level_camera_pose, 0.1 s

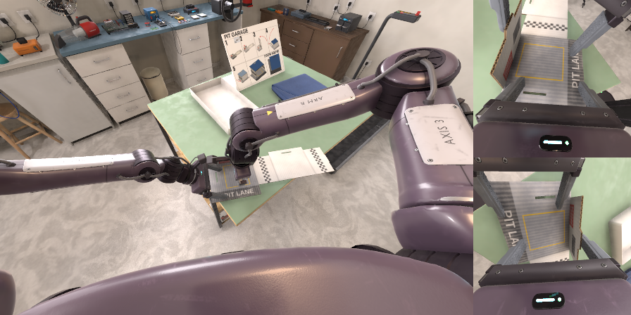R 3 532 333, -7 94 33, -20 -34 92, 110. L -61 581 300, 70 69 15, 21 0 -98, 110. Base. Camera 1449, 0 81 58, 100 0 0
R501633333493594533480466592110 L485645325570569515521500402110 B500500500

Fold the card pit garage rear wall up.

R504633332494594533486466593110 L484648325569571515522500402110
